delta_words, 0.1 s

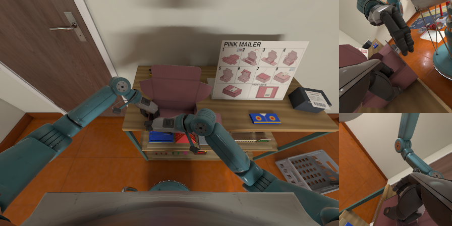R -55 465 224, -32 91 27, -94 -34 4, 50, tips 15 14 124, 21 79 126, 4 79 125. L -93 510 314, -3 100 1, -99 -3 10, 3, tips 15 -35 123, 22 -53 125, 4 -54 123. Base. Head 0 56. Camera 1299, 0 83 56, 100 0 0

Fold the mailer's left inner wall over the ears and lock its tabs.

R left 3 up 25 away 14 tipnear 4 ccw 1 tipleft 2 close 1t500500500i500500500m500500500 L left 1 down 5 near 1 tipaway 0 close 3t499473488i498515493m500509496 B500500500 E500500
